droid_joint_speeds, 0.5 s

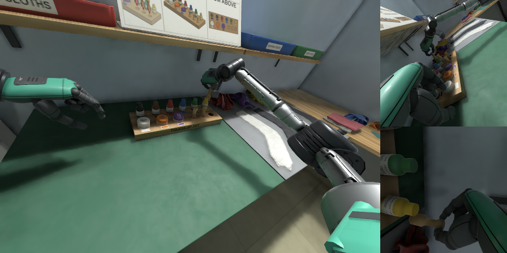R joints 93 59 -56 77 50 -55 -28, 755 -465 858, 37 -61 -70, 85 52 0, 8, tips 15 31 124, 16 62 125, 6 45 63, -10 42 56, -22 41 51. L joints 71 27 -25 96 92 -80 -38, 580 34 867, 5 -43 -90, -11 89 -43, 21, tips 15 -22 124, 15 -71 125, 6 -44 75, -10 -40 66, -22 -39 59. Torso joints 79. Base. Head -28 20. Camera 247 -44 1103, 64 -44 -63, -44 -88 17

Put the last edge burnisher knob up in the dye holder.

[-0.07, 0.19, 0.03, 0.36, -0.18, -0.23, 0.40, 1.00, 0.000, 0.000, 0.000, 0.000, 0.000, 0.000, 0.000, 0.000, 0.000, 0.000, 0.000, 0.000, 0.000, 0.000, 0.000, 0.00, 0.00, 0.00, 0.00, 0.00, 0.00, 0.00, 0.78, 0.000, 0.000, 0.000, 0.000, 0.000, 0.000, 0.000, 0.000, 0.000, 0.000, 0.000, 0.000, 0.000, 0.000, 0.000, 0.000, 0.000, 0.000, 0.000, 0.00, 0.00]
